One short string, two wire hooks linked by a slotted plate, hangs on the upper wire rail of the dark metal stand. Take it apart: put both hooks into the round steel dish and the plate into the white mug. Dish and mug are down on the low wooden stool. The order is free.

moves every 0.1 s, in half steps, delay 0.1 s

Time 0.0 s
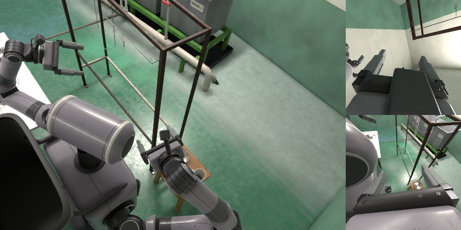C554 R501676353469548582587478545094e561704293 L430673429594527520492460591094e343722422

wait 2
L503498497497502499500
L508496488494508496500
L512492479488512492500e498498496
L516486473482516489500e496494491
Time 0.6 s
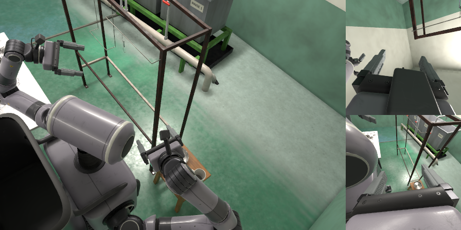C554 R501676353469548582587479545094e561704293 L431673428595526516495463593094e344722422

L520480467478520486500e495498494
L520474462472526482500e498496496
L519466460465528481500e497496497
L515456460459528477500e498492495
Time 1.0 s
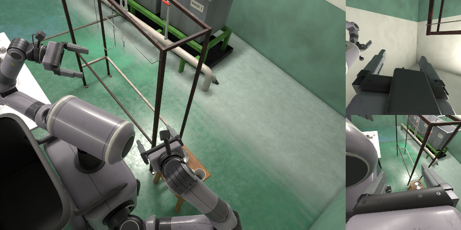C554 R501676353469548582587479545094e561704293 L435668420599517497507480598094e343721421

L512444464450528472500e498494495
L508436474442528469500e496494491
L504426489437528467500e497490493
L498420510430524468500e494490492
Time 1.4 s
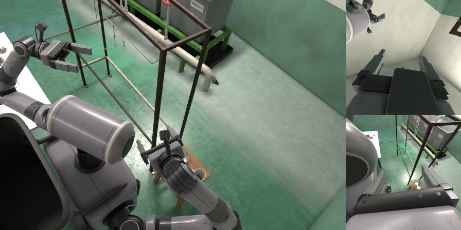C554 R501676353469548582587478545094e561704293 L437656414596492475526514595094e342719420

L493418534421520468500e498490496
L490420560414516467500e496492495
L489430586409512469500e498490492
L490448612403508472500e495488489
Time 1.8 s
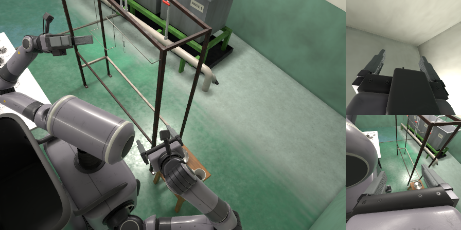C554 R501676353469548582587478545094e561704293 L436639422587456477546555569094e342717419

L490472632401502475500e498486490
L493500648399498480500e497490493
L496530654396496484500e500488496
L497560656396494488500
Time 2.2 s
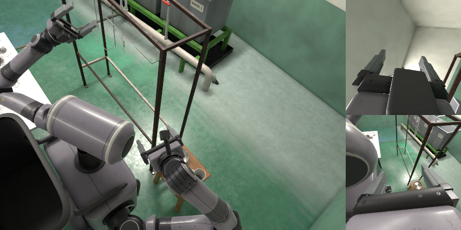C554 R501676353469548582587478545094e561704293 L434635451578440515558580518094e341714417

L500590645396492493500
L500612630397492497500e498488495
L501632607402492501500e500486496
L500642581408492505500e499486494
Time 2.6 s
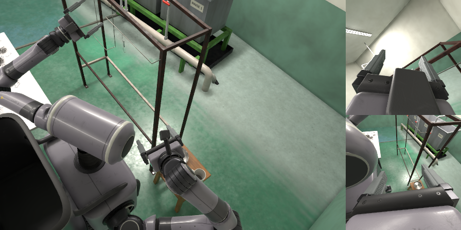C554 R501676353469548582587478545094e561704293 L434655479574464556562569463094e340711415

L500646557410494506500e500486496
L500642533417494507500e500486496
L498636514425496508500e500488496
L497624499432498509500
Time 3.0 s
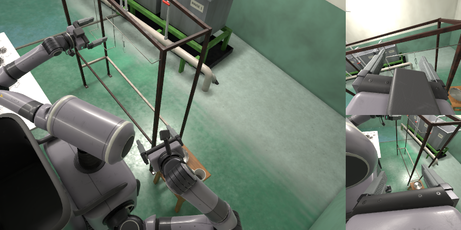C554 R501676353469548582587479545094e561704293 L435685490572508569561538431094e340708414

L497604488441498510500
L496588482449500508500
L496572478457500507500
L495556480466500507500
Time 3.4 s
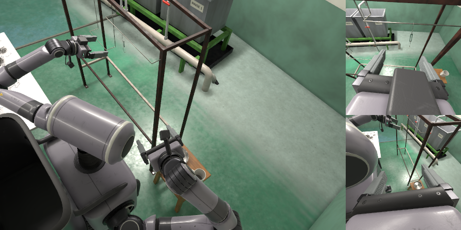C554 R501676353469548582587478545094e561704293 L434706488571539559560511421094e340706413

L497538484476500505500
L499522489486500502500
L499510494
L499504498498502501500
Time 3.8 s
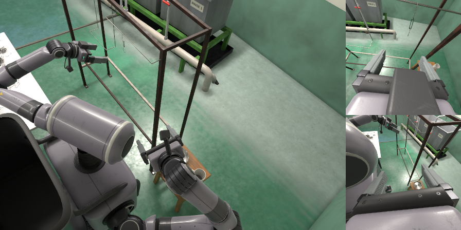C554 R501676353469548582587479545094e561704293 L433713484569550552560500420094e340705413

L500500500
hold
L501498502500500500460
L511502506500498500460
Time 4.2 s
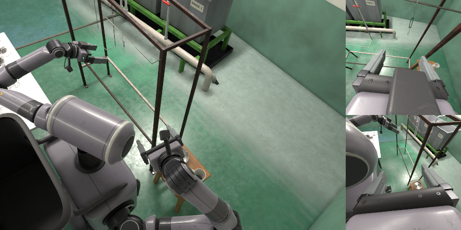C554 R501676353469548582587479545094e561704293 L433713484570550551559500419094e340705413

L526510514499498503460
L547516525497498503500
L560518534497496503500
L562520535497496503477
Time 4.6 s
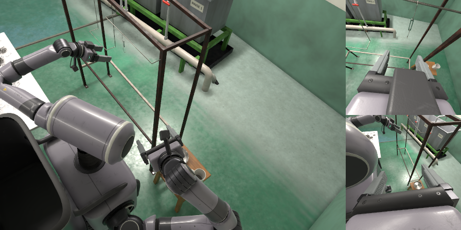C554 R501676353469548582587478545094e561704293 L440715488568552552560500420058e343704419

L559520532
L550516528499498503500
L538514520
L523508512
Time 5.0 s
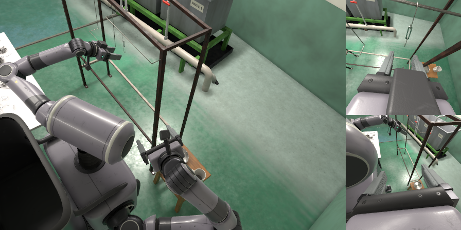C554 R501676353469548582587478545094e561704293 L452719494566554552562500422050e352706433

L509502505500498500500
hold
hold
L511512510500500500474
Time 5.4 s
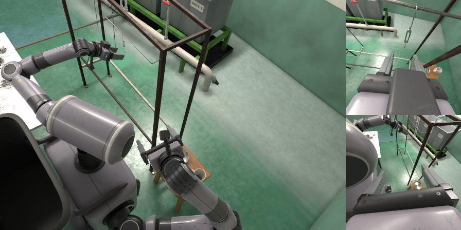C554 R501676353469548582587478545094e561704293 L454720496565554553563500422050e354707437

L523522520
L530522526
L529510524
L528502522
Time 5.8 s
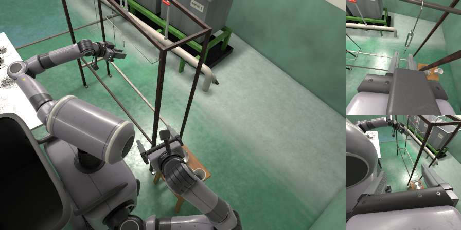C554 R501676354469548582587479545094e561704293 L458723500565555552563500422024e358710440

L525502521
L517500512
hold
L500498500
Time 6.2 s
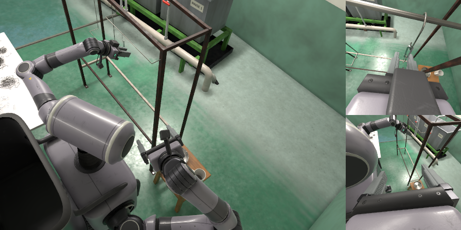C554 R501676354469548582587479545094e561704293 L463723503565555552563500422024e363714445

L500500500500500500476
hold
hold
hold
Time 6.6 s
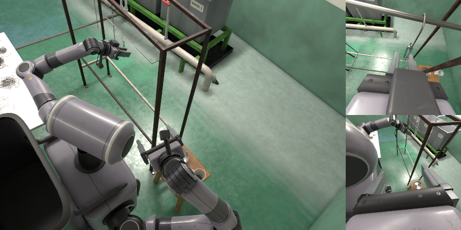C554 R501676353469548582587479545094e561704293 L463723503565555552563500422024e363714446

hold
hold
hold
L498494501
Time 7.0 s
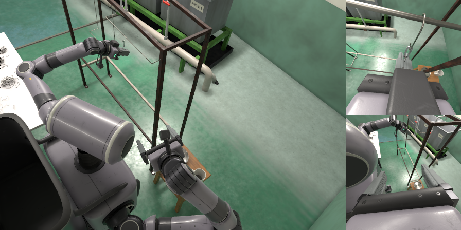C554 R501676353469548582587479545094e561704293 L463723503565555552563500422004e363714446

L498488501
L499484498
L499486498
L493488494
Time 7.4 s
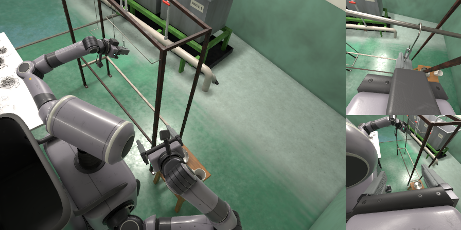C554 R501676353469548582587479545094e561704293 L462721503565555552563500422004e364714446

L487494491
L478496481
L471500476
L465502472
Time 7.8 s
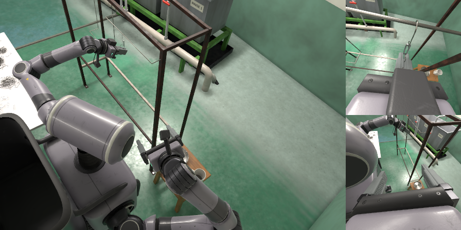C554 R501676353469548582587479545094e561704293 L459720500565554553563500422004e361712444

L464504470
L476504480
hold
L500502500
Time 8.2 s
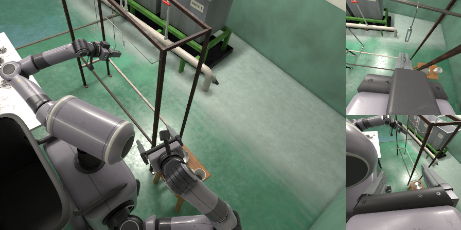C554 R501676353469548582587478545094e561704293 L453720495565554553563500422004e354707436

hold
hold
R500504500 L500504500e501508502
R500512500e500512500 L500512500e501518502
R500522500e500522500 L500522500e500526500
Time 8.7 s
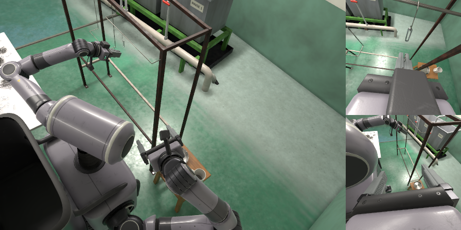C554 R501676353469548582587478545094e561704293 L453721495565555553563500422004e354707436

R500530500e500532500 L500530500e500532500
R500538500e500540500 L500538500e500540500
R500548500e500546500 L500546500e500548500
R500554500e501552497 L500554500e499546498
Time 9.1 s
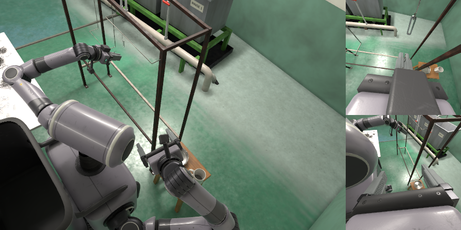C554 R501682353469548582587479545094e561710293 L453727495565555552563500422004e354713436

R500558500e503556497 L500558500e498544496
R500552500e502550499 L500552500e499544498
R500544500e500544500 L500544500e500542500
R500542500e500542500 L500542500e500542500
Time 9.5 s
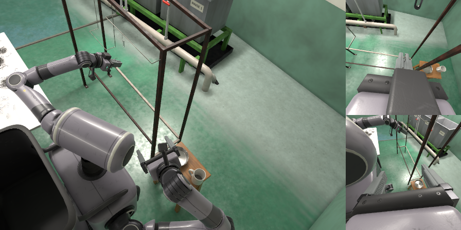C554 R501693353469548582587479545094e562721292 L453738495565555552563500422004e354723435

R500544500e500544500 L500546500e500544500
R500542500e500542500 L500542500e500544500
R500544500e500542500 L500542500e500544500
R500542500e500542500 L500540500e500542500
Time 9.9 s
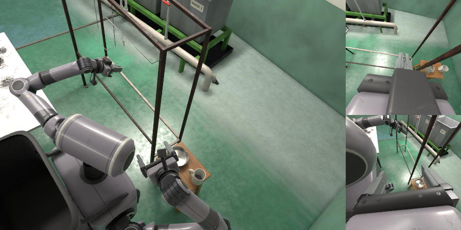C554 R501702353469548582587478545094e562730292 L453747495565555552563500422004e354732435

R500544500e500544500 L500544500e500544500
R500542500e501542502 L500544500e500546500
R500538500e501538502 L500538500e500540500
R500536500e500536500 L500536500e500534500
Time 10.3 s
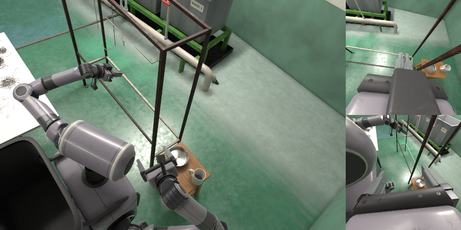C554 R501711353469548582587479545094e562739292 L453756495565555552563500422004e354741436

R500538500e500538500 L500538500e500536500
R500538500e500538500 L500538500e500538500
R500538500e500538500 L500538500e500538500
R500536500e500538500 L500536500e500538500
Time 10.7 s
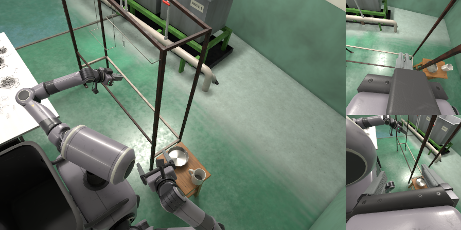C554 R501719353469548582587478545094e562747292 L453764495565555553563500422004e354749436

R500538500e500540500 L500538500e500542500
R500544500e500544500 L500544500e500544500
R500546500e500546500 L500546500e500544500
R500546500e500546500 L500546500e500546500
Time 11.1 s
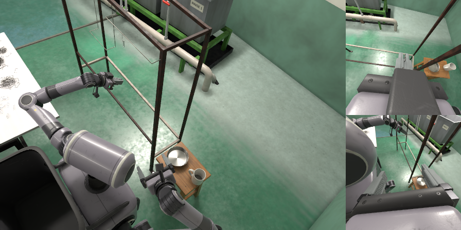C554 R501727353469548582587478545094e562755292 L453772495565555553563500422004e354757436

R500544500e500544500 L500544500e500546500
R500544500e500544500 L500542500e500546500
R500542500e500542500 L500542500e500546500
R500538500e499538503 L500538500e501546502
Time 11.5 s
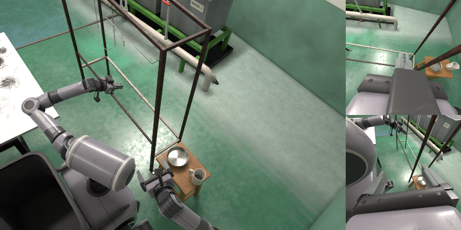C554 R501737353469548582587478545094e562765292 L453782495565554552563500422004e354767436

R500530500e498532505 L500532500e502544504
R500520500e499522503 L500522500e501530502
R500512500e500512500 Le499514498
hold
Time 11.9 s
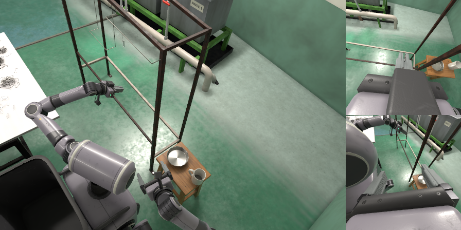C554 R501743353469548582587479545094e561772293 L453788495565555552563500422004e354775436

R500502500 L500502500
hold
hold
E499498
E490481
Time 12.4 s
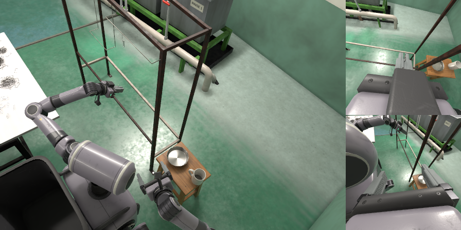C554 R501744353469548582587478545094e561772293 L453788495565555553563500422004e354775436

E477455
E464431
E461426
E470443
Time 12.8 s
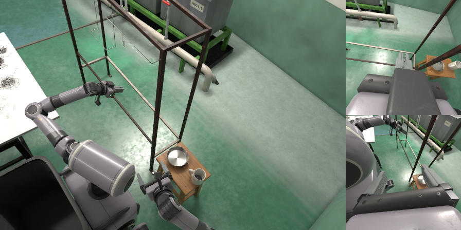C554 R501744353469548582587478545094e561772293 L453788495565555552563500422004e354775436

hold
hold
hold
hold
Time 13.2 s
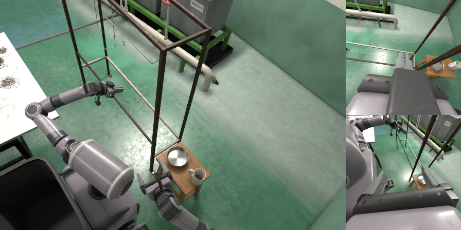C554 R501744353469548582587478545094e561772293 L453788495565555552563500422004e354775436

hold
hold
L505522489498508501500
L512546475498514504500
L524568461498518504500
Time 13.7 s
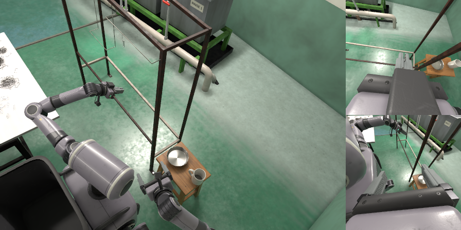C554 R501744353469548582587478545094e561772293 L454791494567555550560500420004e354775436

L535576452498520504500
L543580443497522502500
L549580437498522501500
L551578433500518500500
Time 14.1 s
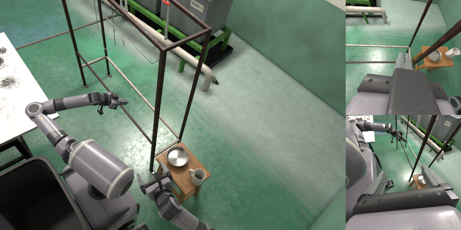C554 R501744353469548582587479545094e561772293 L461807484572557539548500412004e354775436

L551574430500516500500
L553572429500516500500
L555570428500516500500
L555568428500514500500
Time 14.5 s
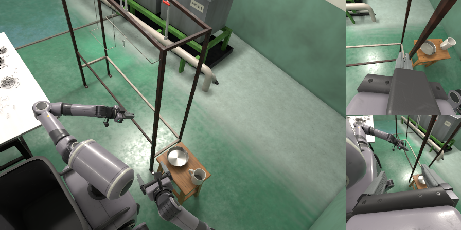C554 R501744353469548582587478545094e561772293 L472822469576557530537500407004e359779441

L555566428500512500500
L556564430500508500500
L559562430500508500500
L563562432500506500500
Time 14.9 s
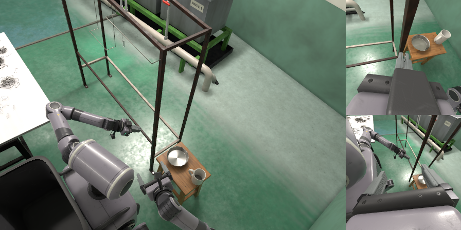C554 R501744353469548582587478545094e561772293 L484836454578557524530500405004e369789449

L566562437500504500500
L568562441499502503500e587580517
L571562448e593574508
L575564458497498507500
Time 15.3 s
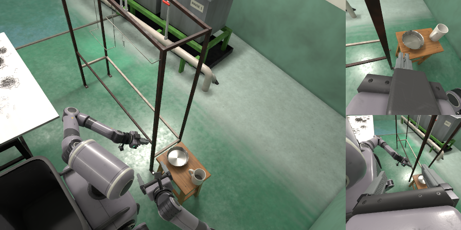C554 R501744353469548582587478545094e561772293 L498849441578558522527500404004e385806454

L579566467496496512500
L583566479496494512500
L585564492496492512500
L579560506497492509500
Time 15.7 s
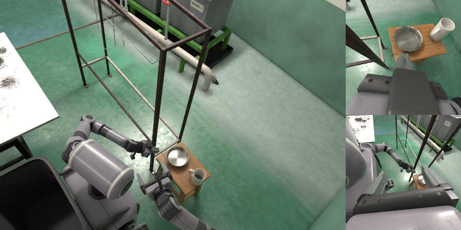C554 R501744353469548582587478545094e561772293 L515863435573564523530500405004e406820453

L572552516497492507500
L557540516498494504500
L541528513499496503500
L520514508
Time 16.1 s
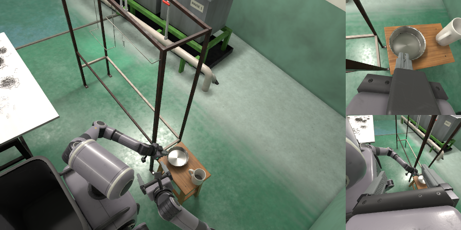C554 R501744353469548582587478545094e561772293 L529873437569568526535500406004e422826447

hold
L499500503
hold
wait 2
L517510507497500507500
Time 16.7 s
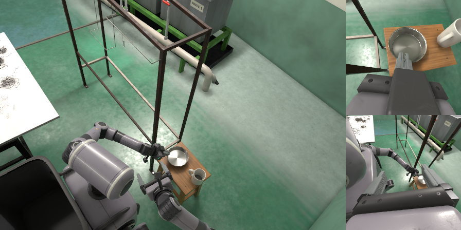C554 R501744353469548582587478545094e561772293 L530874438568568526536500407004e425827446

L535524515496500512500e547488494
L546534517495500513500
L545538520495500513500
L537538515495500511500
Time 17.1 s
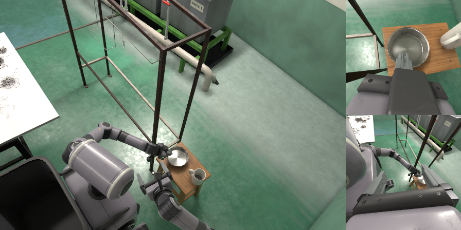C554 R501744353469548582587478545094e561772293 L536878441564573524536500407004e432825445

L528534512
L520534508
L516530506500500500519
L509518503
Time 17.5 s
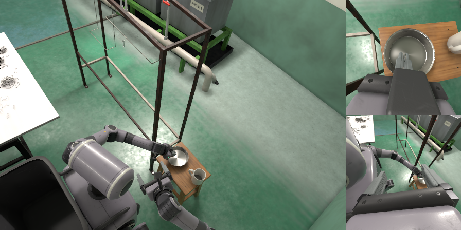C554 R501744353469548582587478545094e561772293 L543886444560577523536500407004e440826441

hold
L500500500
hold
hold
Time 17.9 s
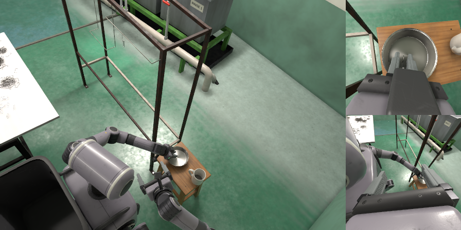C554 R501744353469548582587478545094e561772293 L544888444560577523536500407023e442827439

hold
hold
hold
L491478497
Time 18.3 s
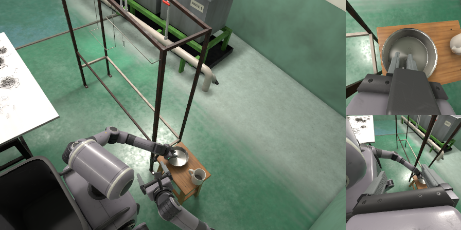C554 R501744353469548582587479545094e561772293 L544888444560577523536500407023e442827439

L480452492500500500528
L472428488500498500500e470476533
L467418481500496500500e470472533
L466410472502494499500e473474528
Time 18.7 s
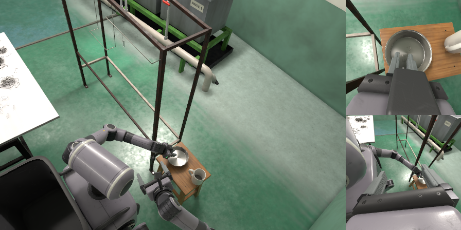C554 R501744353469548582587479545094e561772293 L541879442560576523536500407034e438824443

L466404465502492496500e477476523
L466400465503490493500e482478520
L464398469503490491500e486476519
L461398476505490489500
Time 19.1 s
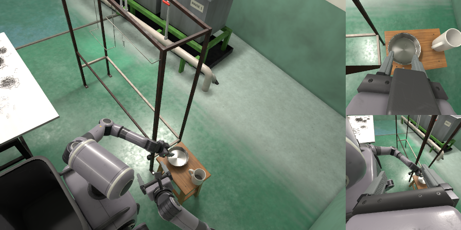C554 R501744353469548582587479545094e561772293 L533860436561574527541500409051e433819449

L460392481506488488500
L459392490508488487500
L458394495508488487500
L455396505508490487500e484464519
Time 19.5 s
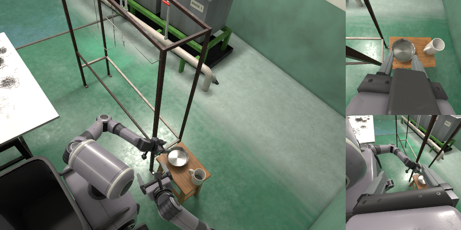C554 R501744353469548582587479545094e561772293 L525838432565567535548500412051e430814452

L452394509506492488500e480456521
L448396516506492491500e478456520
L448400519504492492500e476456519
L447402525504494495500e470450520
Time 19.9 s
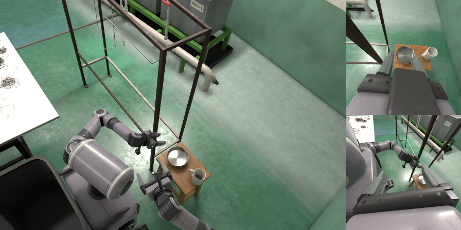C554 R501744353469548582587478545094e561772293 L515816433568560542553500415051e426806456

L444404529
L442406533500496500500
L443408534
L444410539
